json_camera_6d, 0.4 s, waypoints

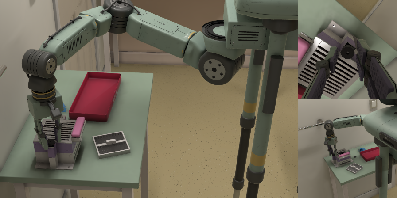R -284 113 1390, 0 84 54, -84 29 -45, 31. Base. Camera 1690, 0 -84 -54
{"arm": {"position": [-0.284, 0.113, 1.390], "rotation": [0.537, 0.456, -0.710, -0.844, 0.294, -0.449], "gripper": 0.031}, "base": [0.000, 0.000, 0.000]}

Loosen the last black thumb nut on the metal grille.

{"arm": {"position": [-0.282, 0.113, 1.390], "rotation": [-0.138, 0.540, -0.830, -0.990, -0.073, 0.117], "gripper": 0.016}, "base": [0.000, 0.000, 0.000]}
